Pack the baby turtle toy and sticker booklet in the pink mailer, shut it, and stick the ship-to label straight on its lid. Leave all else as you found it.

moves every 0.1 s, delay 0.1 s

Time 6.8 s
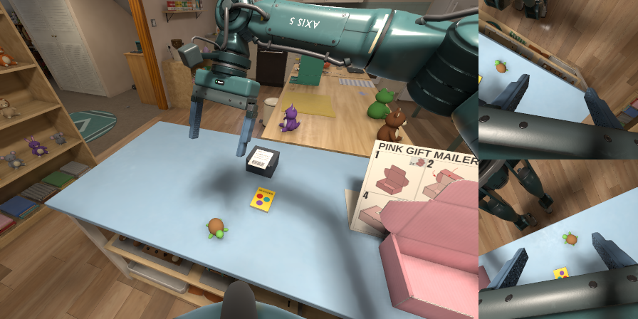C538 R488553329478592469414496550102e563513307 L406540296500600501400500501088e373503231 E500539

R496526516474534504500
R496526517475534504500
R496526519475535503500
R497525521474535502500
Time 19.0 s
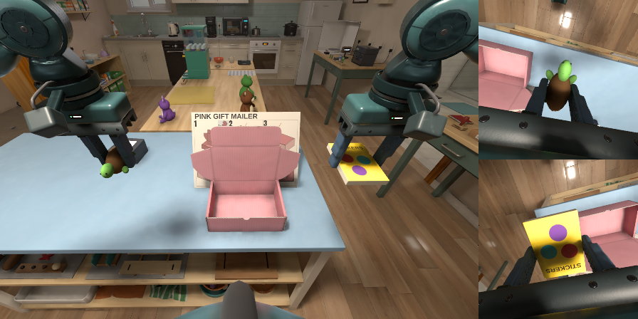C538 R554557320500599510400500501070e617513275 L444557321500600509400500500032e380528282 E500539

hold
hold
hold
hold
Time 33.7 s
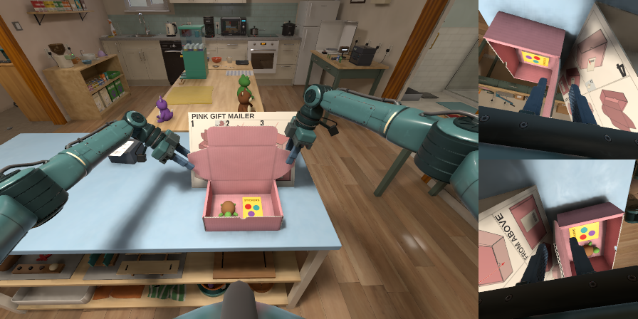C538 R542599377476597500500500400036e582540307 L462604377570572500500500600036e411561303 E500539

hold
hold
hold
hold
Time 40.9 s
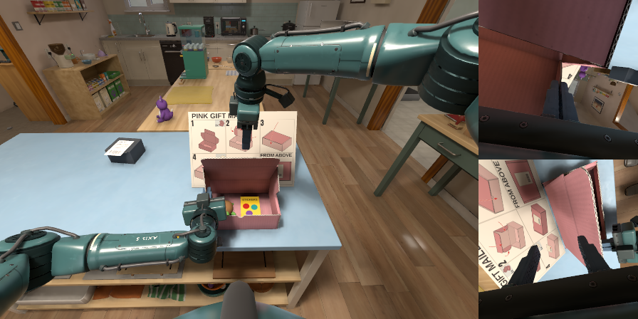C538 R506571364498598520491519402061e561511306 L477612355493527596401505491002e407584288 E500539

R463520490499497499500e468512501
R474521485498499500500
R486521482496500500500
R494523480494500500500
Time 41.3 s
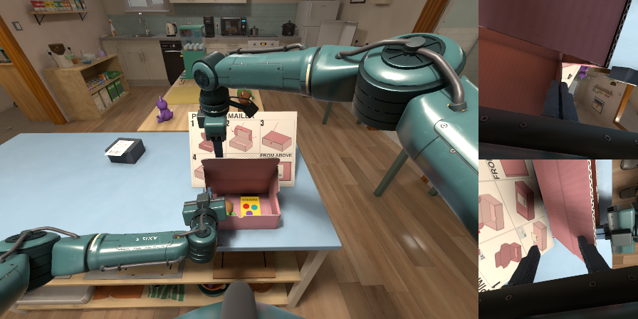C538 R487578362500599516500516401061e545517308 L477613355493527596401505491002e407584288 E500539

R497526482493500501500
R498529486493500501500 L500500502
R499528493494500500500
R499526499494500500500
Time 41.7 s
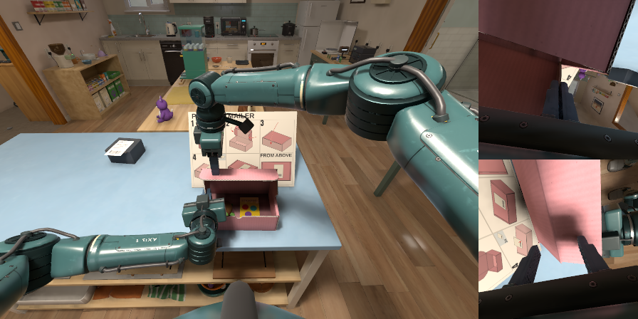C538 R485587355500600508500508400060e545521309 L476614355493527596401506491002e407584287 E500539

R499521502495500500500
R499516502
R500510502
R501505501500500501500
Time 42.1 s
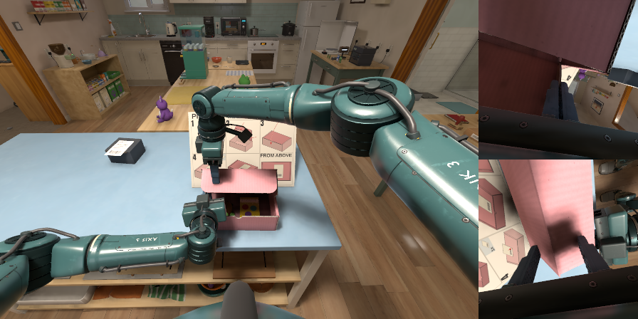C538 R484596355500600500501500400060e542528310 L476614355493527596401506491002e407584287 E500539

R501503501
hold
L500499501500500501518
hold
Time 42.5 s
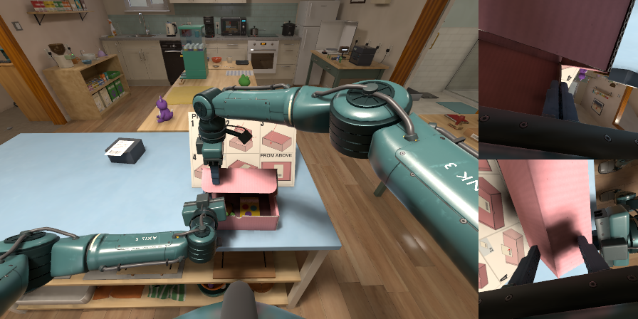C538 R484596355500600500501500400061e542529310 L476613355493528596401506491002e407584288 E500539

hold
hold
L500501499
L500499493
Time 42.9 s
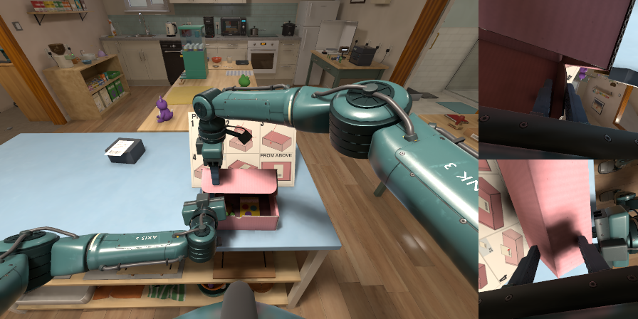C538 R484597355500600500501500400061e542529310 L476613355493527596400505492020e407584288 E500539

L499496486499500501500
L492492477497501501500
L483489472493503501500
L469490478487505502500e460475487
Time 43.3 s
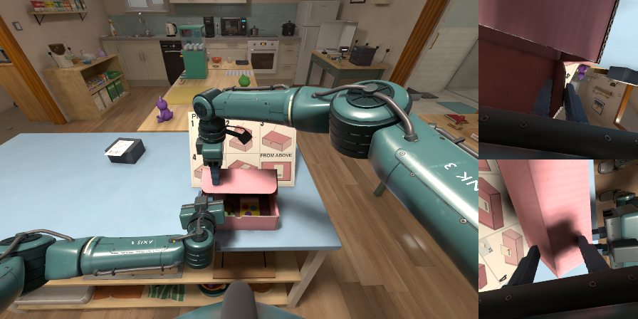C538 R484597355500600500501500400061e542529310 L475611350494529595400504492020e404584286 E500539

R501502501 L457492491481506503500e452460485
R500503501 L456496504475506502500e457455487
R499504499500501500500e498498499 L463499513472504500500e471459493
R498505498 L474502520470502499500
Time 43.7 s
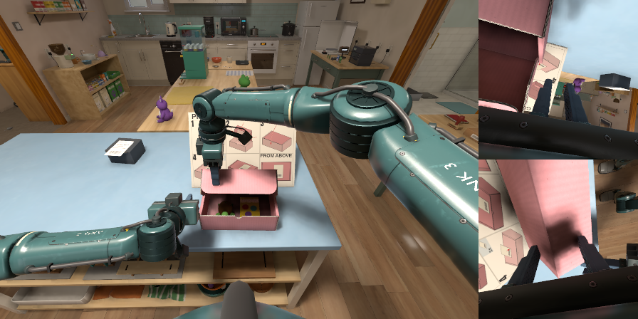C538 R484597355500600500501500400061e542529310 L461609344498548588400499498020e387570280 E500539

R497505497501501500500 L482503525468501499500
R497506496 L489505527469501498500
R497506497 L494506528471502496500
R498505497500501500500 L505510532477505490500
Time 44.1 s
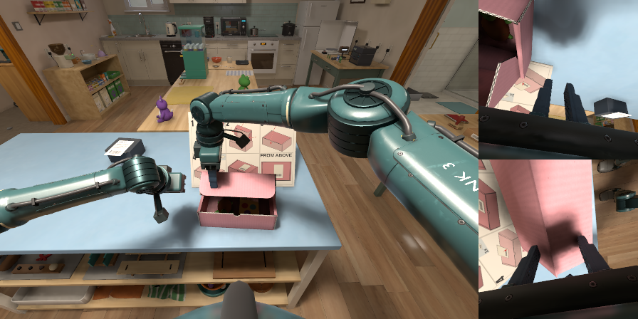C538 R483598353500600500500500400061e541528309 L450610355500584555400499502020e386559285 E500539

R498505497 L518513538484508484500
R500505497 L527517543491510480500
R500505497 L533519544496511477500
R501505497 L533522539498511478500
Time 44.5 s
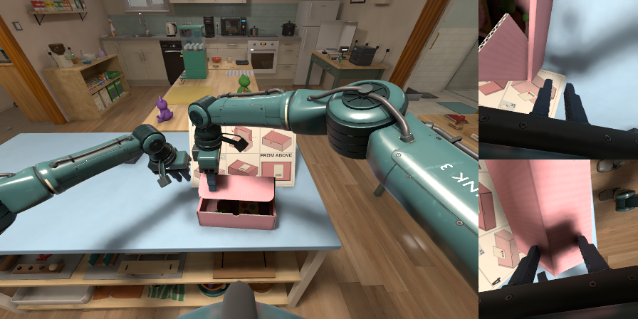C538 R482600351500600500499500400061e541529310 L456615371521593530402518510020e397561295 E500539

R501505497501500500500 L531523531499509481500
R501505498502500500500 L529525522499507483500
R501505498503500500500 L526526511499506486500
R501507499504500500500 L521525500499505490500
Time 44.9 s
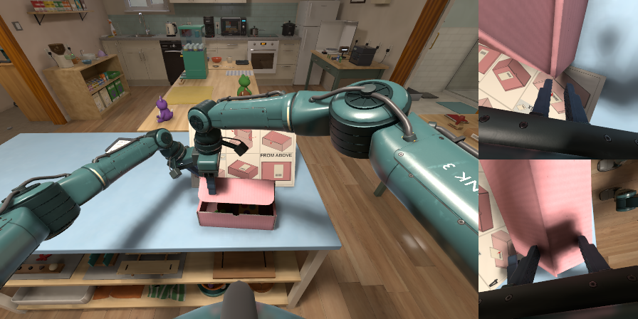C538 R482602350500600501499501400061e542529310 L469623385550584522414546522020e416568302 E500539

R501509501505500500500 L513517493500503495500
R501512503505500500500 L505509489
R501515506506500500500 L502507489
R501517509507500500500
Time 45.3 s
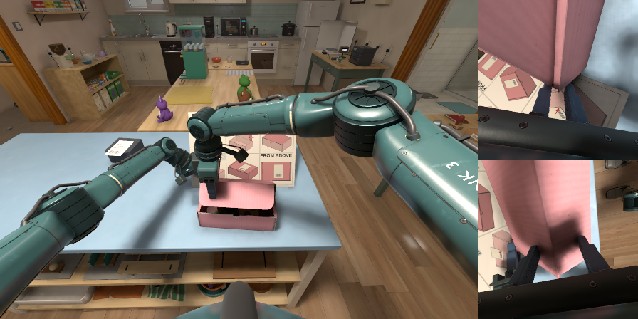C538 R482605350500600507499507400061e544528310 L475628384559578519420554526020e421572302 E500539

R500518508508500500500
R500518505509500500500
R500518501509500501500e499498500
R501518499507500501500
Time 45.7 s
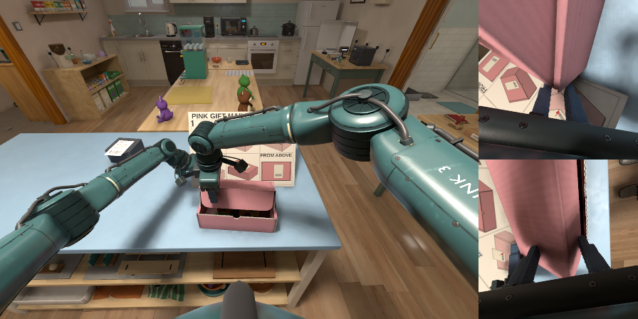C538 R482611351500599515499515401061e543530310 L475628383559578519420554526020e420573301 E500539

R501518497503500500500
R502518494498500499500
R502514495495500499500
R502510496494500500500
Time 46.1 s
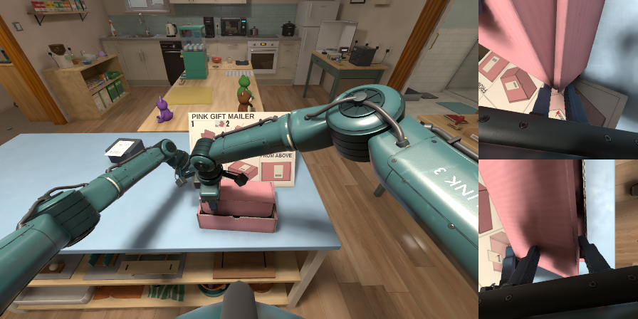C538 R481618349500597523499523403062e543531310 L475629383559578519420554526020e420573302 E500539

L500506496
hold
hold
R501503500498500499538
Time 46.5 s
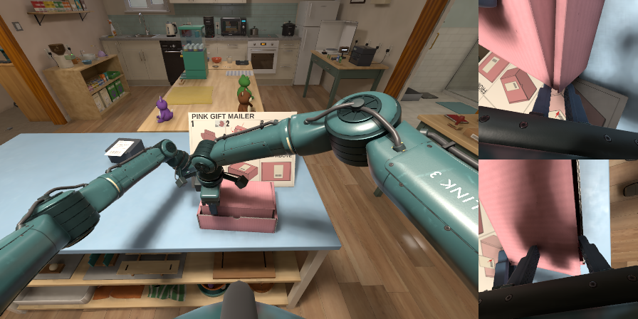C538 R482620348499598519499519402063e543533310 L476629383559578519420554526020e420573301 E500539

R501504500496502499500
R499506501494503499500
R497507501490505500500
R496509500488505501500 L500503499500500500500
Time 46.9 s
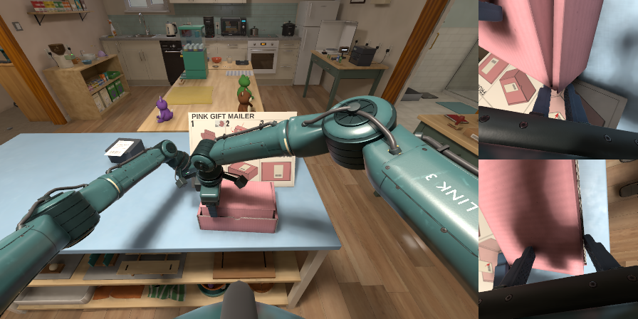C538 R481621348500599514497514401082e542535310 L476630382559579518420554526020e420573301 E500539

R497510501487504501500 L500502499
R498510501488502501500
R499508501490501501500
R500506501494500500500
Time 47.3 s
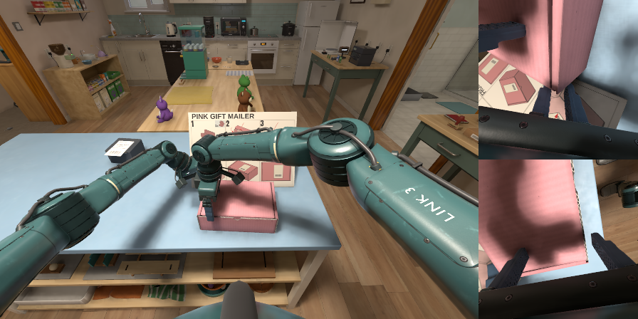C538 R480624348500600497491497400100e538543309 L476630382559578519420554526020e420573301 E500539

R500507500496500500500
hold
hold
R501503500498499500460 L500502499499500500510
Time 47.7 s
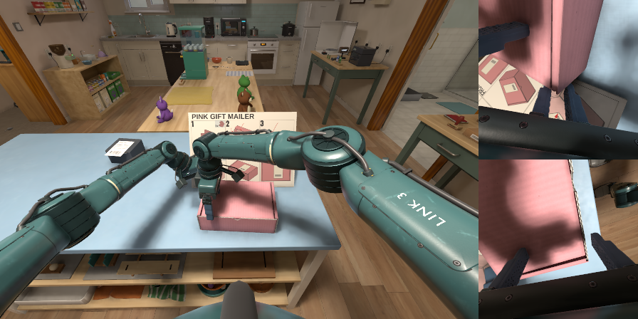C538 R480624349499600493490493401099e536545309 L475630383559579519420554526020e420574301 E500539

R503497500498500500460 L499501499
R510488499498502500460e514487503 L496495499
R520480498499505500460e524479507 L492486499500500501500
R533477499500508500460e538474507 L487476496499500504500e480486499
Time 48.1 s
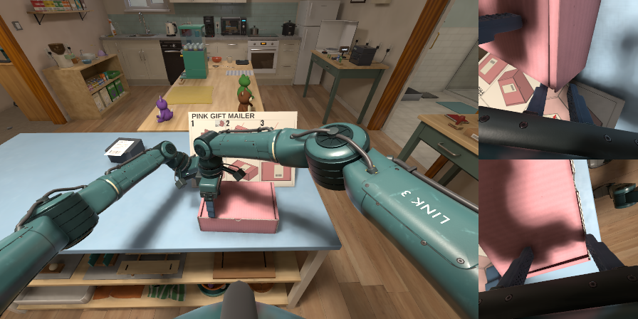C538 R481623348500600492490492401083e539543309 L475630382559579518420554525030e419573300 E500539

R544480499501511500461e548474505 L482469493497499508500e475479499
R553484498501514499500e554476501 L478465488495498514500e476473501
R557487497501516499500e555477496 L476466485493498519500
R559488498501516499500 L472472486496500523500
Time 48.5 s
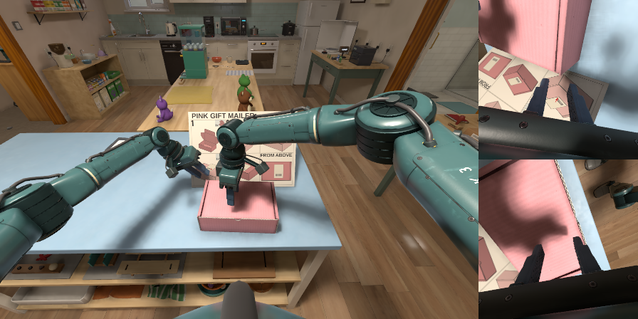C538 R499613347499600494474494404042e557532311 L468618379549586516414545522030e410565300 E500539

R560489498501516499500 L468481489500503524500
R560489498501515499500e549484485 L462491495507509522500
R560489497502515499500 L458498501513514520500
R558488497502516499500 L454502505517517518500
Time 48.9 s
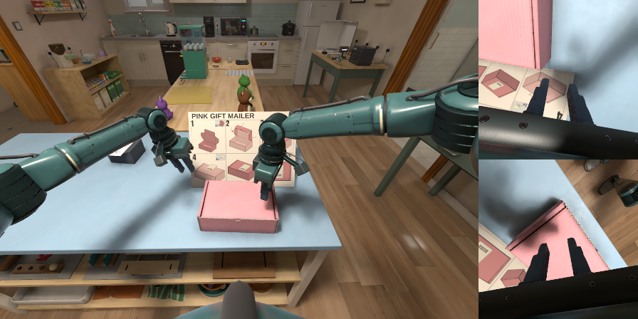C538 R524608346498600497452496412030e579524306 L454609375520597517404515526030e403556300 E500539

R557489498501516499500 L453502508519519517500
R551491498501513499500e534492479 L453503509520520517500e470497477
R542493498501511499500e528497481 L454503509520520517500e472496476
R529494499500508499500e521503486 L454502508520519518500e473497474
